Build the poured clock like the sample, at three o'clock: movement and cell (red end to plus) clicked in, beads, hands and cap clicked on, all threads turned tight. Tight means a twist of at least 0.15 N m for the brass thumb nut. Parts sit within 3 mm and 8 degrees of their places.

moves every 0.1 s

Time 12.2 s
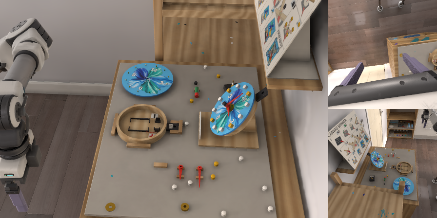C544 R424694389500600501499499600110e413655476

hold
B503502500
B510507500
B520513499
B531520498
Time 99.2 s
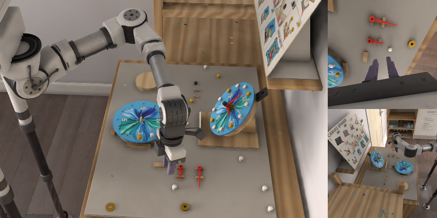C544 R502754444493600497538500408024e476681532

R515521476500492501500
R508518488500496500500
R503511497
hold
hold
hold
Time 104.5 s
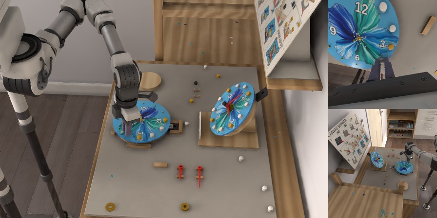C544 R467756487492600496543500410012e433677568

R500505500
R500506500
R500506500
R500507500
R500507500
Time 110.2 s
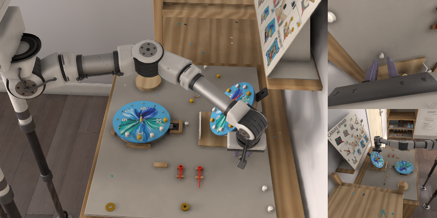C544 R561763468502594534400500507024e488690501

R501513501
R500509500
R500505500
hold
R500501500
R500500500500500500476
hold
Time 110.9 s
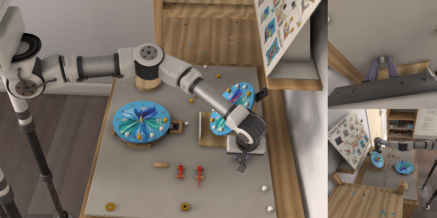C544 R561767468502594534400500507024e488692500

hold
hold
hold
hold
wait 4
R499489500
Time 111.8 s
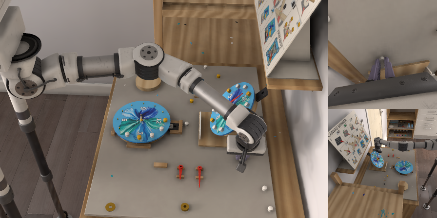C544 R561767468502594534400500507013e488692500

R497478500
R489466501500498500500
R479463501499495500500
R466467502499492500500
R456477503499491500500
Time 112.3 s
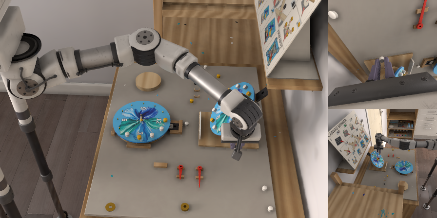C544 R553752468501594533400501502013e486682508

R448488504499489501500
R445494504499488501500
R443499504499488501500
R443500505499488501500
R443501507499487501500e484497531
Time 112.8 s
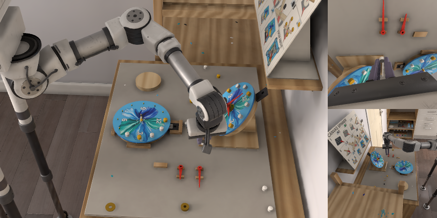C544 R525748470495595532402501483013e478675525

R443501509499487501500
R443501511499487501500
R444500514500487501500
R445500518500487501500
R446501521500487501500
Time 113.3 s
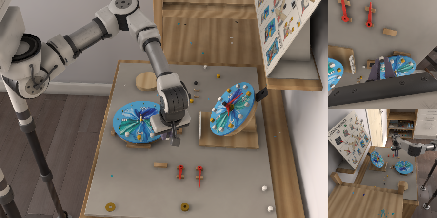C544 R497748476489595529408501462013e468673540

R447501524500488502500
R449501525500488502500
R450501527501488501500
R452503528501488501500
R455507527501488501500
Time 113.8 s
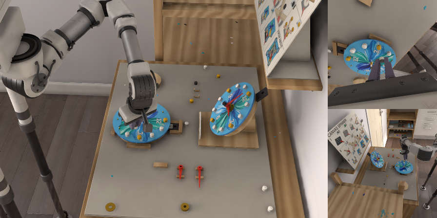C544 R471749489482594527418500443013e452669555

R460512524501490501500
R472515516501493501500e480508516
R486515508
R495510502
hold
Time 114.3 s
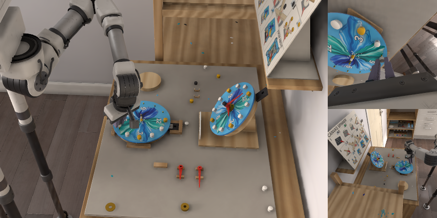C544 R459755496478594526424500435013e443672562

R500501500
hold
hold
hold
hold
R500502501
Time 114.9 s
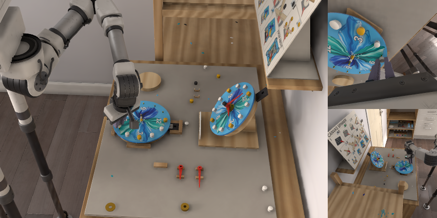C544 R459755496478594526424500435013e443672562

R500504501
R500505501
R500506500
R500506500
R500507500
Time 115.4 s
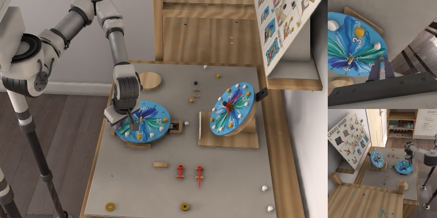C544 R459758496478594526424500435013e444673562

R500507500
R500507500
R500506501
hold
R500504501
R500502500
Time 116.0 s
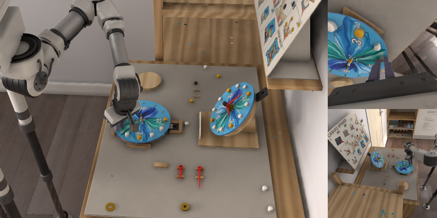C544 R459759496478594526424500435013e444674562

R501499500
R501497500
hold
hold
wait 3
R500501500
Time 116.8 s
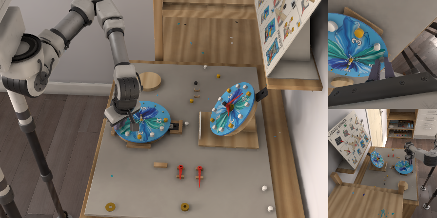C544 R459758496478594526424500435013e444674562

R500502500500499500512
R500502500
R500501500500500500500
hold
hold
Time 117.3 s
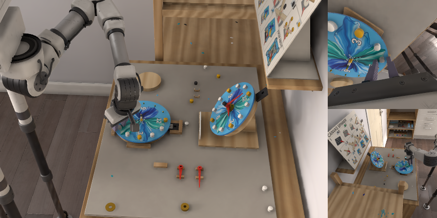C544 R459759496477594526424500435025e444674562

hold
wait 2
R501490501
R504479503
R514473511499502499500
R525475520498504499500
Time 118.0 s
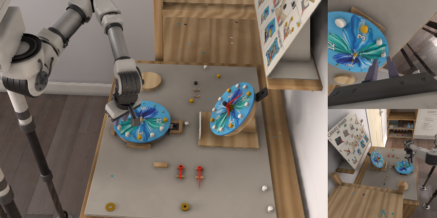C544 R461752498478594526423500436025e441670562

R535482528498506500500
R540489533498507500500
R543495535498507499500
R544499535498507498500
R545500536498507499500
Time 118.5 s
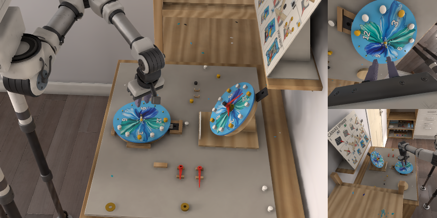C544 R481747514482596524417498445025e433669566

R545501536498507499500
R545501536498507499500
R545501535498507498500
R545500535498507498500
R545500535498508498500
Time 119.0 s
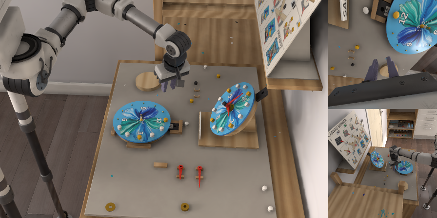C544 R503747532486597521411497455025e436673566

R545500535498508498500
R545500535499507498500
R544501535499507498500
R545501534499508498500
R545501534498508498500
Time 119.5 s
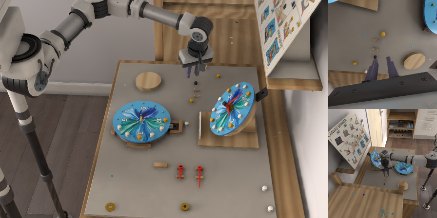C544 R526747551491598519406498467025e444678562

R545501534498507498500
R544505534499507499500
R542510532499507498500
R537520527499506498500
R530528522500505498500
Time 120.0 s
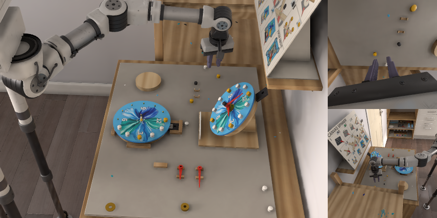C544 R547751567495599516402499478025e459686553

R519528513
R509522506
R503512501
hold
R501501499
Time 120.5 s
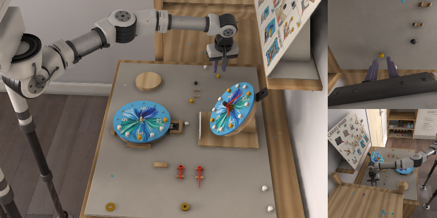C544 R552760571497598517402500481025e465692548

hold
hold
R500507500
R500514501
R500518501
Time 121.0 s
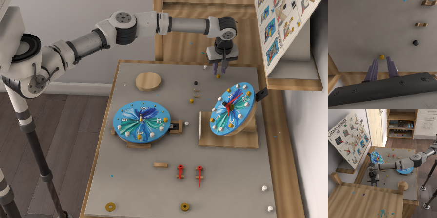C544 R552763571497598517402500481025e465693548

R500515500
R500510500
R500505500
hold
R500501500
R500501500500501500475
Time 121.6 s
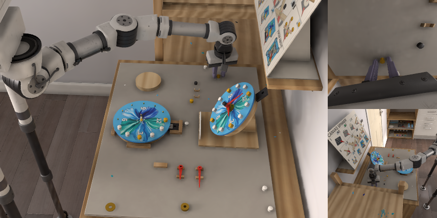C544 R552767571497598517402500481025e465696547

hold
R500500500500500500500
hold
hold
hold
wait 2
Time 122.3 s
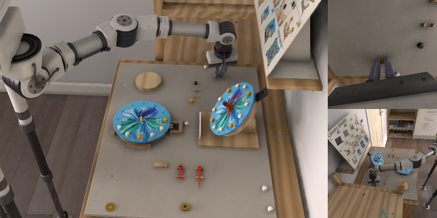C544 R552767571497598517402500481013e465696547

R499488499
R496476497500498500500
R487467491499493499500
R476468484498487499500
R464475477498482499500
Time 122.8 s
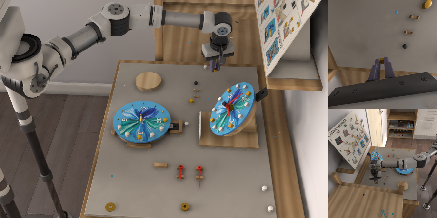C544 R545755567496599516405501470013e459689553

R457484471497478499500
R453493468497475499500
R452497467497474499500
R451501466497474500500
R451501466498474500500
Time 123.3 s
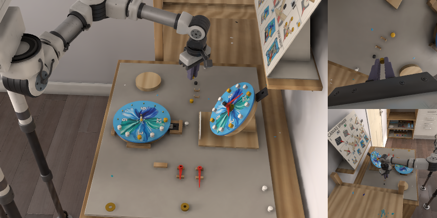C544 R521752550493599510426502433013e440681565

R451501466498474500500
R451500466498473500500
R450500467498473501500
R450501466498474501500
R451501466498474502500
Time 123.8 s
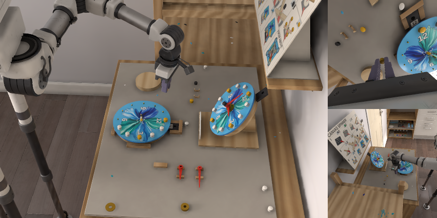C544 R497752533490599504463500407013e425677571

R451500466498474502500
R451500466499474502500
R451500466499474502500
R452501466499474502500
R452502467499474503500
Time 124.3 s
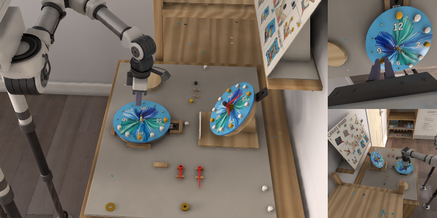C544 R472752516487599498507499400013e413673573

R454504468500475503500e484497502
R459505472500478503500
R471508480500485503500
R483510489500491502500
R494507495
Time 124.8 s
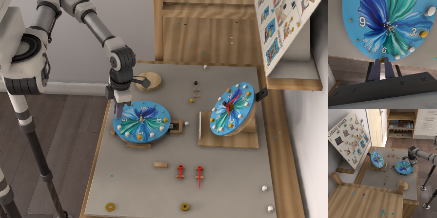C544 R457755506484599494535500406013e408672573

hold
R500500500
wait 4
R500502499
R500504499
R500506499
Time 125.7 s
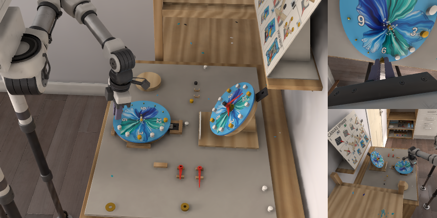C544 R457756505484598494535500406013e409673573

R500506500
R500506500
R500506500
R500507500
R500507500
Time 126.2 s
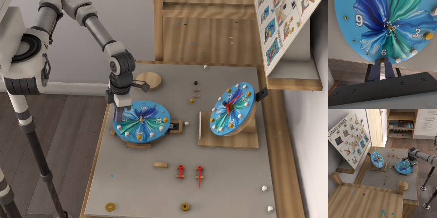C544 R457759505484598494535500406013e410674574

R500506500
hold
R500504500
R500501500
R500499500
R500497500
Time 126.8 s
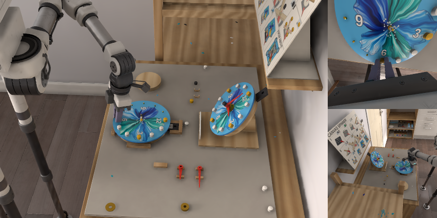C544 R457759505484598494535500406013e410674573

hold
hold
hold
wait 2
R500501500
R500502500500500500511
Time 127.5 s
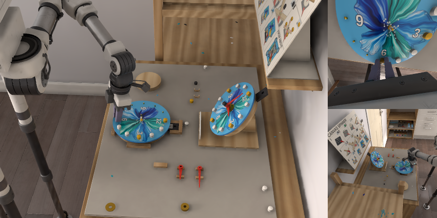C544 R457759505483598494535500406013e410674573

hold
hold
hold
hold
hold
R502491499499500499500
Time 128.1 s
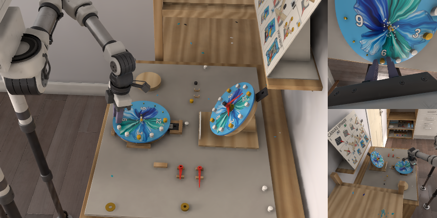C544 R457759505483598494535500406024e410674573

R506482496499501499500
R518479486498505498500
R532483475497509497500
R543489468496512495500
R547494465496514494500
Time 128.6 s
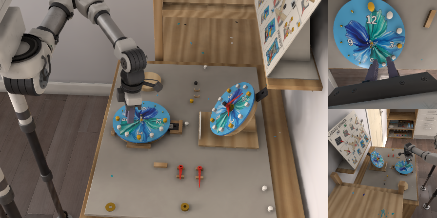C544 R471751495488599492522494403024e421673571

R548498463496514494500
R549499463496514494500
R550500463496514493500
R550500463496514493500
R550500463497514493500
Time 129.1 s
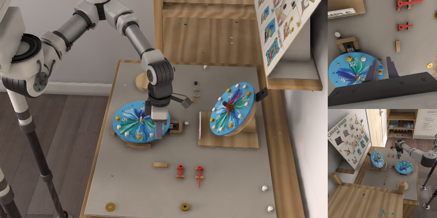C544 R496750477496599487496487401024e447677560

R550500463497514493500
R549500463497514492500
R550500464498514492500
R550500464498514492500
R550500464498514492500
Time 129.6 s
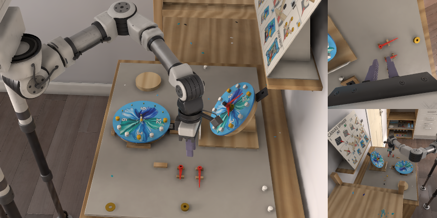C544 R521750458504598483470485406024e467682544

R550500464498514492500
R550500464499514492500
R550500464499514492500
R550500464499514491500
R550499465499514491500
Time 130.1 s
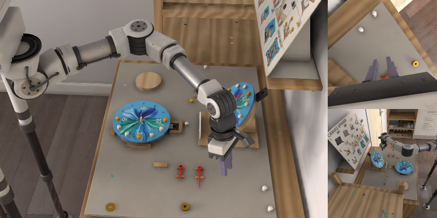C544 R547750440512597479446489417024e481687524

R550500465499514491500
R550501465500513491500
R549504466500513491500
R545511468500512492500
R540518473500511493500
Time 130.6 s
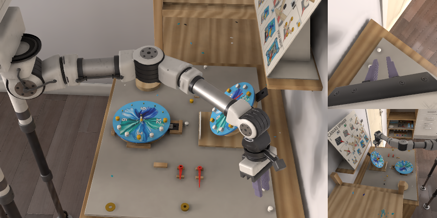C544 R570753422519595475427496431024e489692497

R527522482500507494500
R515520492
R506513499
R502505501500500499500
hold
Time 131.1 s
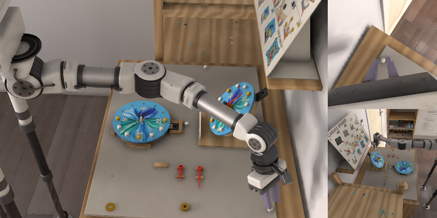C544 R576760419522594474424500435024e489698486

hold
hold
R501507499
R502514499
R501518499
R501514500
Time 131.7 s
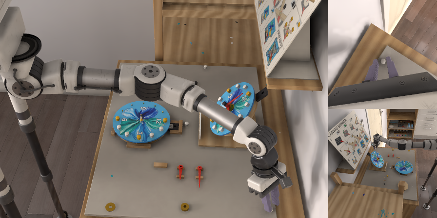C544 R576764419522594474424500435024e489700485

R500510500
R500506500
hold
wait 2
R500500500500500500476
hold
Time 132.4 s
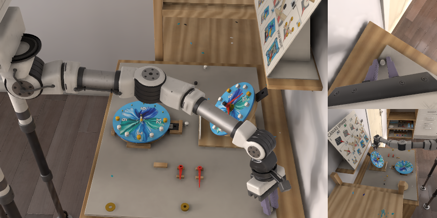C544 R576767419522594474424500435024e489702484

hold
hold
hold
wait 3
R500489500
R499476501
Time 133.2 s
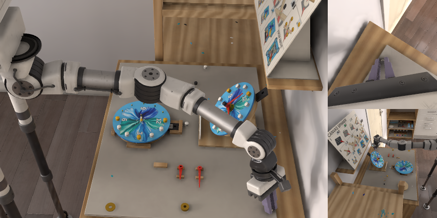C544 R576766419522594474424500435013e489701485

R494463505500501500500
R487459511
R479462518500502500500
R471469525500503501500
R463481531500504501500
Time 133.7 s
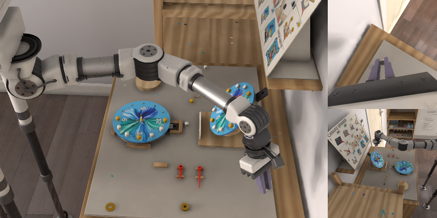C544 R568748425522594474423501437013e488690501

R459490535500504501500
R457497537500504501500
R456499537500504501500
R456500537500504501500
R456501537500504501500
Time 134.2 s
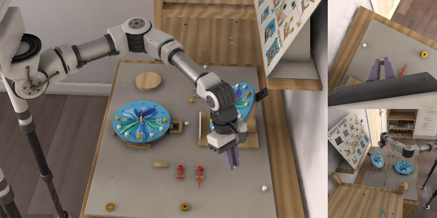C544 R547745443520594472419500442013e478686529

R456501538500504501500
R456501538500504501500
R456501538501504501500
R456501537501504501500
R456501537500504501500
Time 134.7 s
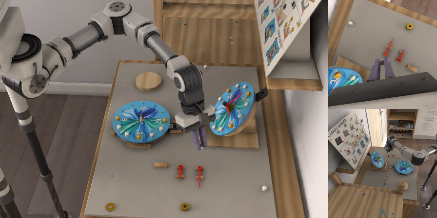C544 R524745462518594472415500447013e460685551

R456500538500504500500
R456500538500504500500
R456500538500504501500
R457501538500504501500
R457501538500504501500
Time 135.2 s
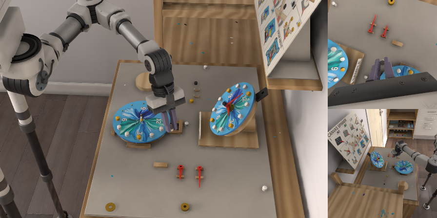C544 R502745481516594470412500453013e435685568

R456501538500504501500
R456500538500504500500
R456500538500504500500e432501514
R456501537500504501500
R457503537500504501500
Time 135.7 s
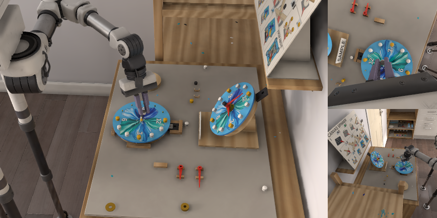C544 R479745499514594469409500459013e402686576

R458507536500504501500
R462513533500504500500
R467520529500503500500
R479522518
R491520509
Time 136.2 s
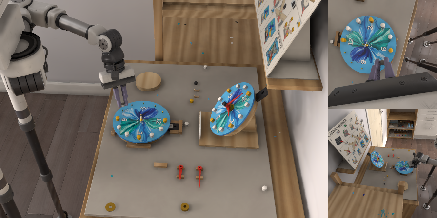C544 R462752514513594467407500464013e373692573

R498512502501501501500
hold
R500500500
hold
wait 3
R500502500
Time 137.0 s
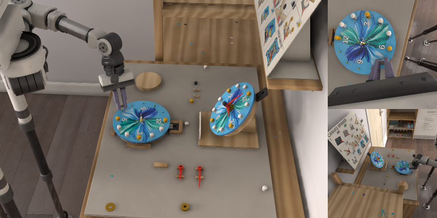C544 R461755514512594468406500465013e373692573

R500504499
R501506499
R501506500
R500506500
R499506500
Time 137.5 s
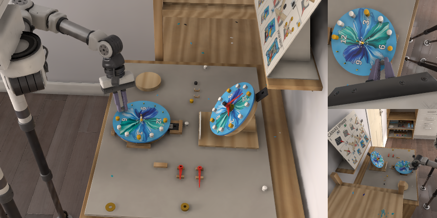C544 R461758514512594468406500465013e374694573

R500507499
R501507499
hold
hold
R500503500
R500501500
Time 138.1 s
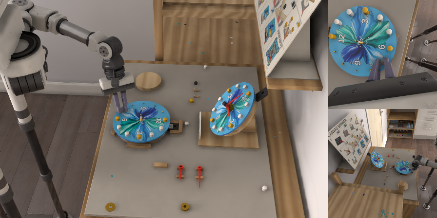C544 R461759514512594468406500465013e374694573

R500499500
R500497500
R500497500
hold
hold
